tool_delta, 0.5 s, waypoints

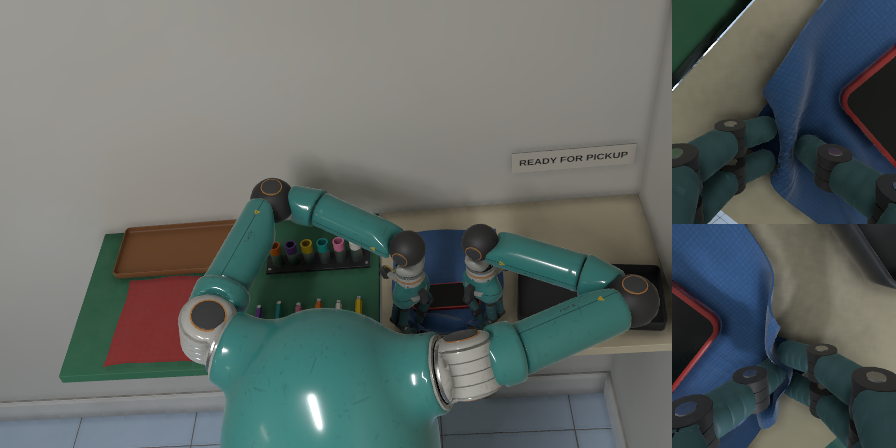R 118 1409 1092, 1 100 -2, 67 -2 -74, 0, tips 0 -7 146, 12 4 147, -12 6 148. L -31 1411 1099, -2 100 -1, 74 2 67, 11, tips 0 15 145, 12 -12 147, -12 -13 146. Base. Camera 1428, -10 70 71, 99 14 0

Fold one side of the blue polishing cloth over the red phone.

R500500500t500511495i500493497m500491496 L500504500500500500489t500494501i500509500m500509500 B500500500
